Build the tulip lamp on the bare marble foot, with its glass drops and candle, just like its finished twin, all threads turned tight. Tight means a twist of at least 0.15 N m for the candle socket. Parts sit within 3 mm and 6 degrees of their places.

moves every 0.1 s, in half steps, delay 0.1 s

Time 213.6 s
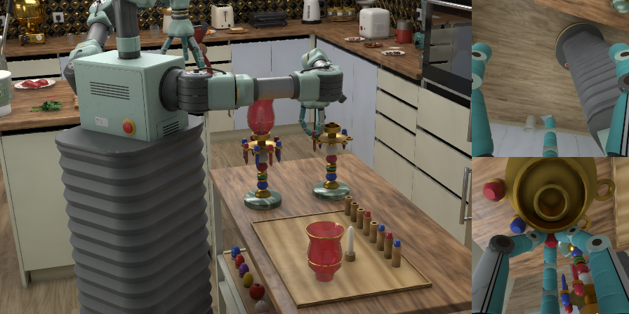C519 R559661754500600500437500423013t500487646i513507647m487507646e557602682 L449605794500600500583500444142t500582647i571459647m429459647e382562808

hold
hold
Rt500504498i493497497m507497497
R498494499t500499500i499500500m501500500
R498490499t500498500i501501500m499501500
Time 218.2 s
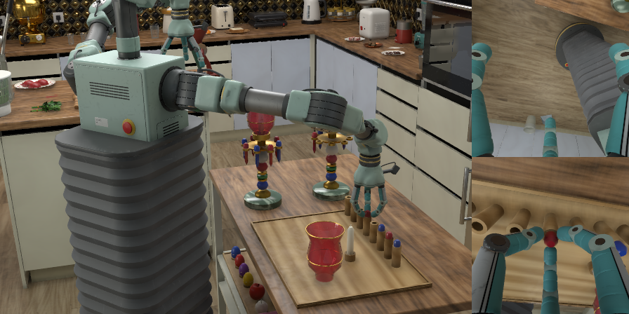C519 R588696670500600500485500401019t500483647i515508647m484509647e548604621 L449605794500600500583500444142t500582647i571459647m429459647e382562808

Rt500505500i499500500m501500500
Rt500503498i495497497m505497497
Rt500506496i490494494m510495495
Rt500509494i486492491m513492492
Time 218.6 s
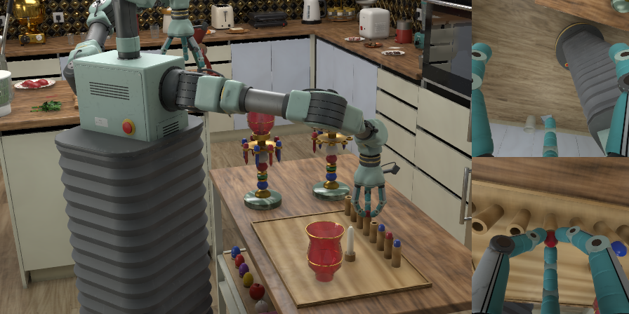C519 R588696670500600500485500401015t500486647i513508647m486508647e548604621 L449605794500600500583500444142t500582647i571459647m429459647e382562808

Rt500509495i487493492
R496492500i487493493m512493493
R496484500i488494494
R496468500
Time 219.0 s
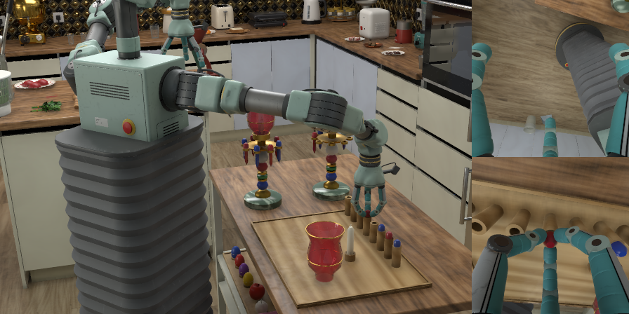C519 R588696670500600500485500401013t500486646i512507646m486508646e548604621 L449605794500600500583500444142t500582647i571459647m429459647e382562808

R498452499
R497430501
R497408501500498500500
R497394510500494500500
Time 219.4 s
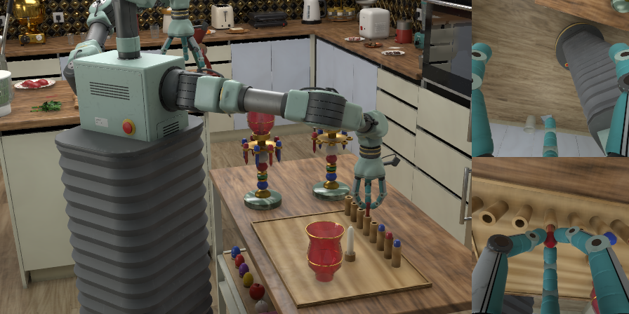C519 R588688670500600500485500401013t500486646i512507646m486508646e547603619 L449605794500600500583500444142t500582647i571459647m429459647e382562808

R498392528500490500500
R497396552500484500500
R496404576499482502500
R497410594499480502500
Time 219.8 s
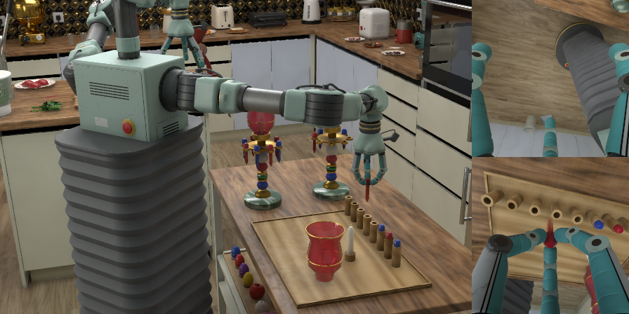C519 R588670675500600500492500400013t500486646i512507646m486508646e546601618 L449605794500600500583500444142t500582647i571459647m429459647e382562808

R496418605500480500500e538492583 Le504502500
R495424611500480500500
R496428614500480500500
R495432615500480500500
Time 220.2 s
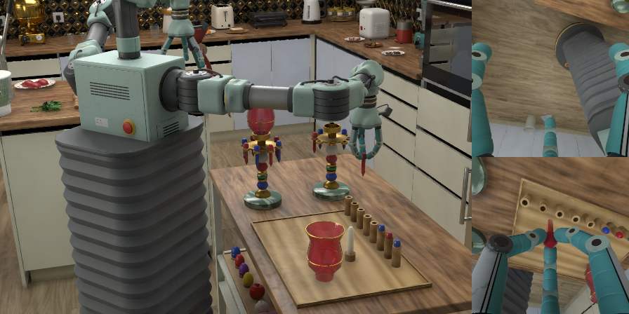C519 R588657693500600500503500400013t500486646i512507646m486508646e552600630 L449605794500600500583500444142t500582647i571459647m429459647e382563808

R494438617500480500500
R495444620501480498500
R494448622500480500500
R495452624501480498500
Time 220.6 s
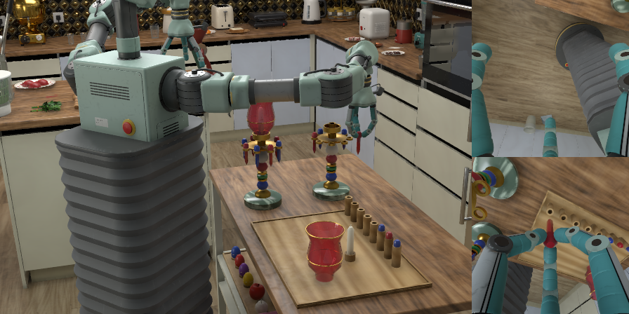C519 R588646716500600500517500401013t500486646i512507646m486508646e558595652 L449605794500600500583500444142t500582647i571459647m429459647e382563808

R495456624501478498500
R495462624501480498500
R496470623500480500500
R495484607500484500500
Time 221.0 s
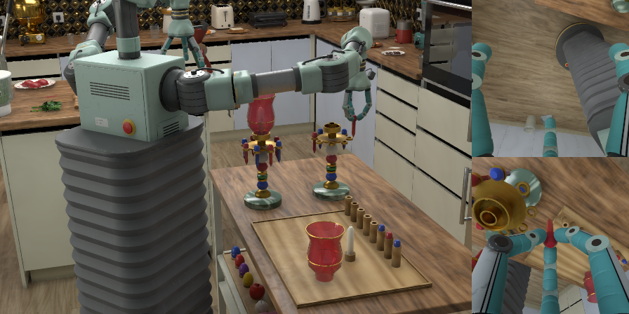C519 R588640735500600500527500404013t500486646i512507646m486508646e558591668 L449605794500600500583500444142t500582647i571459647m429459647e382563808

R496502582501486498500
R495516551501490498500
R495528524
R497526507
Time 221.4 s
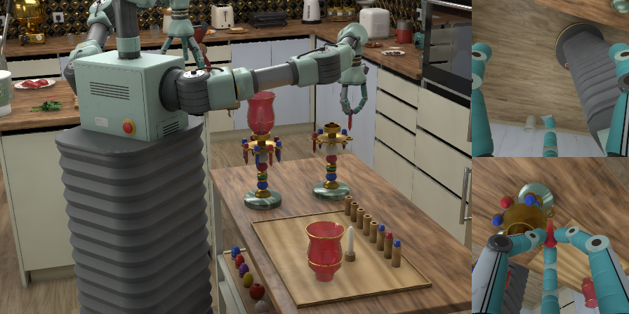C519 R588641749500600500535500406013t500486646i512507646m486508646e556589685 L449605795500600500583500444142t500582647i571459647m429459647e382563808

hold
R497506496
hold
hold
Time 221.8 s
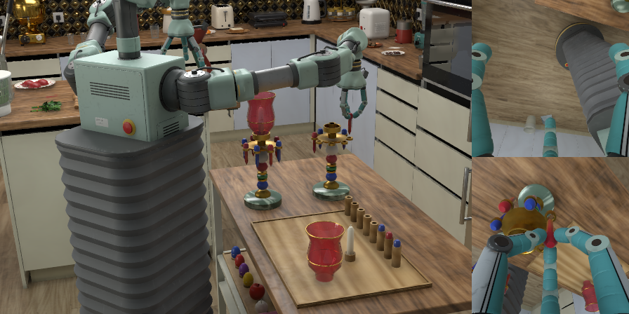C519 R588644749500600500535500406013t500486646i512507646m486508646e555591686 L449605794500600500583500444142t500582647i571459647m429459647e382562808

R496496500
hold
hold
R495496497
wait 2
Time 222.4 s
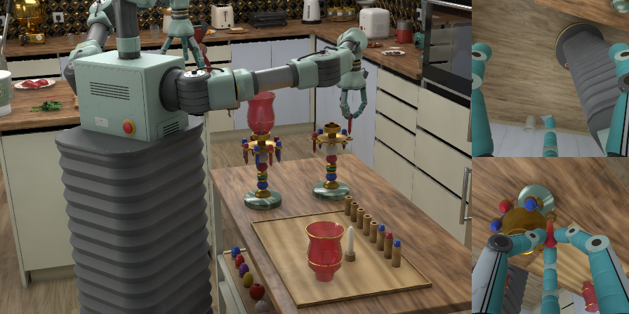C519 R588644749500600500535500406013t500486646i512507646m486508646e555592686 L449605794500600500583500444142t500582647i571459647m429459647e382563808

hold
R496508498
R496522498
R495542496
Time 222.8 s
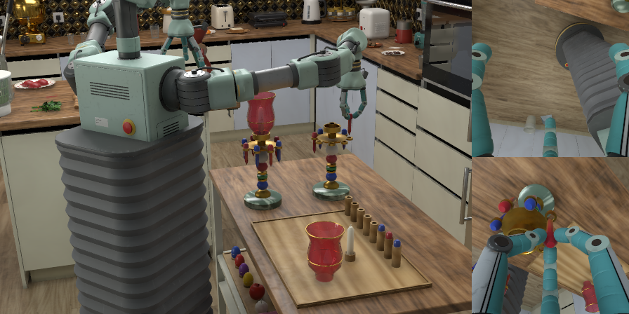C519 R588645749500600500535500406013t500486646i512507646m486508646e556592686 L449605794500600500583500444142t500582647i571459647m429459647e382563808

R495554497
R496564498
R496564498
R496550498t500508496i487494493m513494493
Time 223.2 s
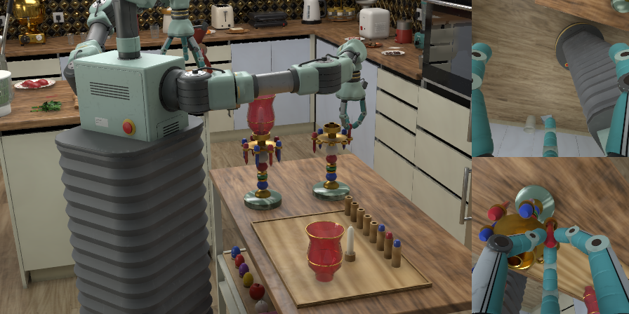C519 R588655749500600500535500406013t500486646i512507646m486508646e556597685 L449605794500600500583500444142t500582647i571459647m429459647e382563808

R496534498
R496516498
hold
hold
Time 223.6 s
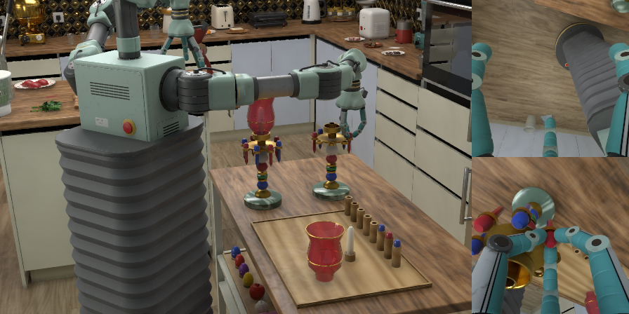C519 R588661749500600500535500406013t500486646i512507646m487508646e556601685 L449605794500600500583500444142t500582647i571459647m429459647e382563808

hold
Rt500506497i490496495m509495495
R496494498t500502499i497499498m503498498
R496490498t500499500i501500500m499500500
R496482498t500498500i502501500m499501500
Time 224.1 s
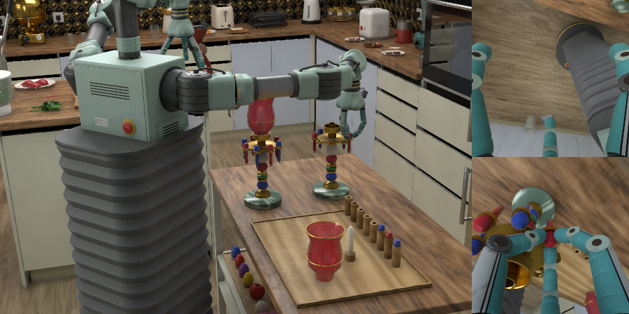C519 R588661749500600500535500406015t500486646i513507646m486508646e556601685 L449605794500600500583500444142t500582647i571459647m429459647e382563808

R495464497t500497500i503501500m498502500
R495448491500502500500t500497500i502502500m498502500
R497440474500504500500i503502500m498501500
R498446448500506500500t500498500
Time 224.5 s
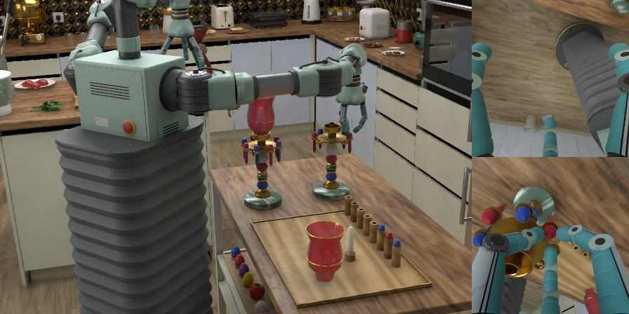C519 R588656748500600500535500406021t500482646i516509646m484510646e556599684 L449605794500600500583500444142t500582647i571459647m429459647e382563808

R502460414500508500500
R502476385500510500500t500498500
R505494367500510500500
R505506362500510500500
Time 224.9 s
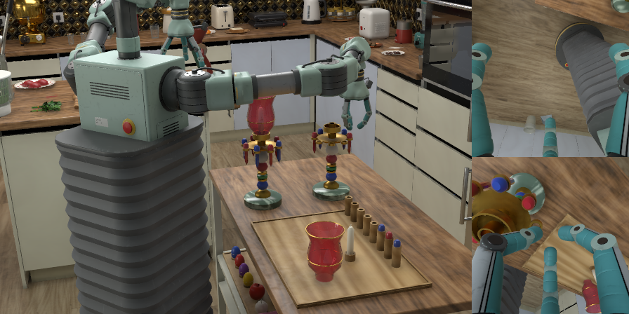C519 R588650734500600500530500405024t500480646i517510647m483510646e558595672 L449605794500600500583500444142t500582647i571459647m429459647e382563808

R504516364500510500500
R503522366499512502500
R502528368499512502500
R504532368500512500500
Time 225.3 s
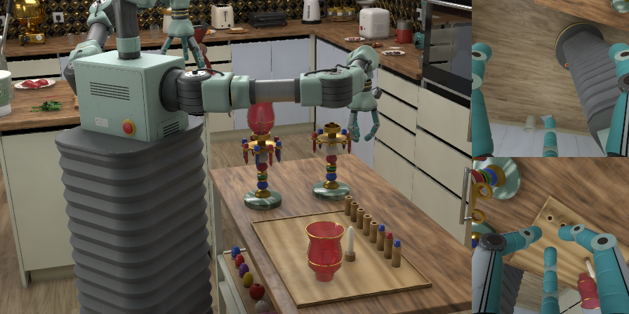C519 R590653711500600500524500403025t500479646i517510647m483510646e557597650 L449605794500600500583500444142t500582647i571459647m429459647e382563808

R504538368500510500500
R504540368500510500500
R503544370500510500500
R505546371498512499500
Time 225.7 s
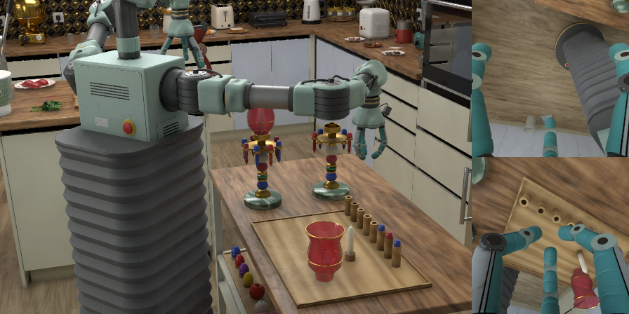C519 R591660689500600501518501402025t500479646i517510647m483510646e553599631 L449605794500600500583500444142t500582647i571459647m429459647e382563808

R503550375498512499500
R502556377500512500500
R503562379500510500500
R503568384500510500500
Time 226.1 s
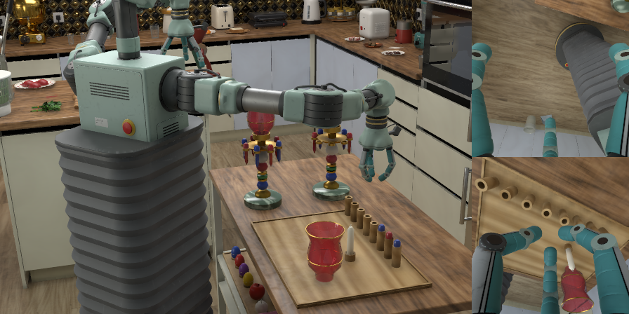C519 R592669667500600500511500401025t500479646i517510647m483510646e545600617 L449605794500600500583500444142t500582647i571459647m429459647e382563808

R503576393500510500500
R502584408500510500500
R500586436500510500500
R500582464
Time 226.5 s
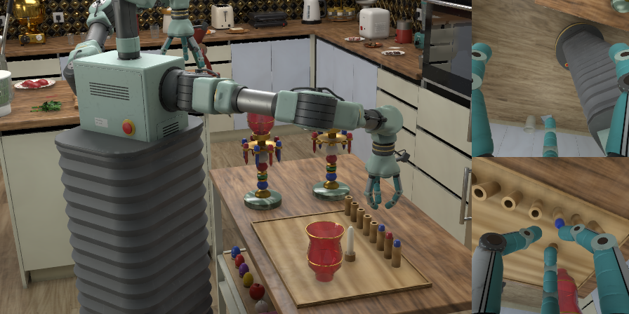C519 R593683650500600500505500400025t500479646i517510647m483510646e540600609 L449605794500600500583500444142t500582647i571459647m429459647e382563808

R498568486
R497552496
R496530498
hold
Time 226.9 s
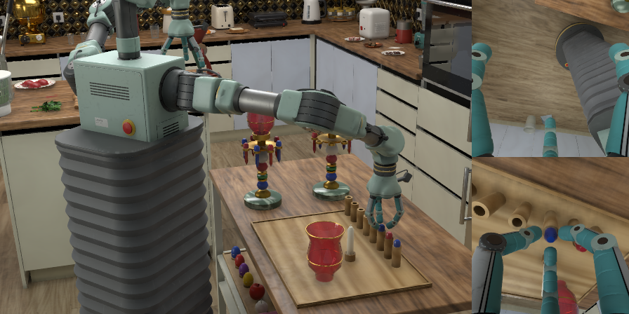C519 R593695647499600500503500400025t500479646i517510647m483510646e542601611 L449605794500600500583500444142t500582647i571459647m429459647e382563808

hold
hold
hold
hold
hold
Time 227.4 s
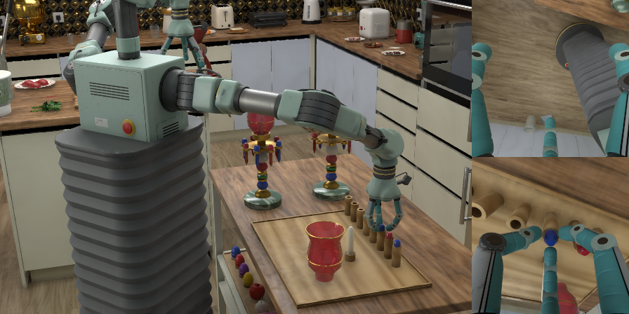C519 R593696647500600500503500400025t500479646i517510647m483510646e542601611 L449605794500600500583500444142t500582647i571459647m429459647e382563808

R499496502
hold
hold
R498496499
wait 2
R498498499t500504500i496498500m504498500
R499500497
